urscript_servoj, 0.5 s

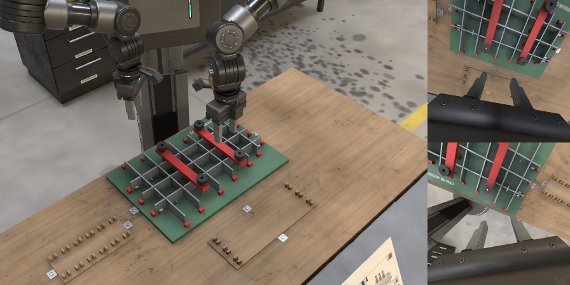R joints 114 20 -107 138 -68 9 143, 363 -146 247, 0 0 -100, 90 -44 0, 50. L joints 117 6 -123 95 -58 24 -149, 532 78 247, 0 0 -100, -54 84 0, 50. Torso joints 827. Base. Camera 1477 -223 1124, -71 20 -68, 27 96 1
servoj([1.9851, 0.3555, -1.8589, 2.4158, -1.1928, 0.1539, 2.4916]) # right
rq_move(139) # right
servoj([2.0345, 0.0991, -2.1474, 1.6617, -1.0061, 0.4119, -2.5964]) # left
rq_move(138) # left
set_torso([0.827])
set_base([0.000, 0.000, 0.0000])

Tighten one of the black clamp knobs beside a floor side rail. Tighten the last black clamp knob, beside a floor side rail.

halt
